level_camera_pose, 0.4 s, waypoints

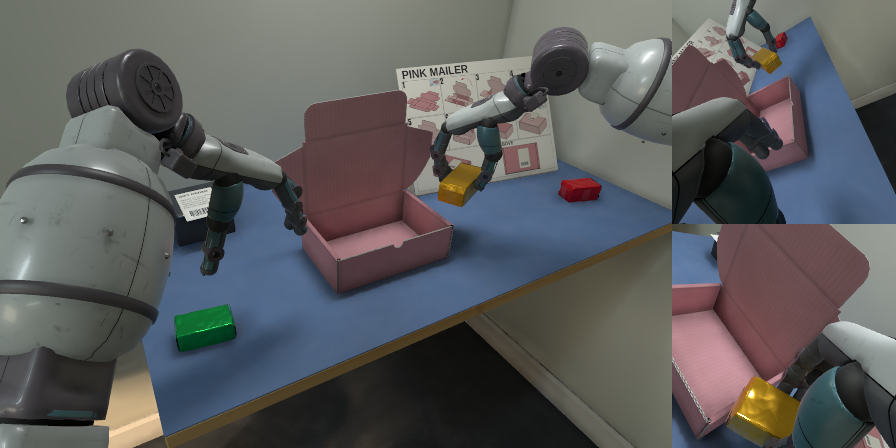R 239 395 781, 0 100 0, -82 0 57, 47, tips 22 23 153, 30 90 155, 6 91 155. L -112 365 522, 0 100 1, -74 1 -67, 119, tips 21 14 152, 29 -130 153, 6 -130 154. Base. Camera 541, 0 54 84, 100 0 0
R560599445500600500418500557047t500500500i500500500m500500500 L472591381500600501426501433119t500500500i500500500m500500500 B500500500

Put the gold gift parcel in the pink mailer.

R541597439500600499401500515032t501515498i500492499m500495499 Lt501499501i500500501
